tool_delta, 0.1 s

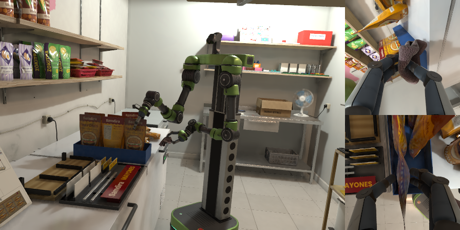R -223 398 1780, -42 91 5, 11 -1 99, 30, tips 0 -24 145, 12 23 147, -12 23 147. L -2 524 2009, -95 14 -27, 25 86 -45, 0, tips 0 12 145, 12 -6 147, -12 -5 147. Base. Camera 1477, 1 17 99, 100 -6 0

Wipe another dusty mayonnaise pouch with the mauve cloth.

R500500501500500500499t500502500i500498500m500497500 L500500500500500500499t500478489i500520490m500518491 B500500500
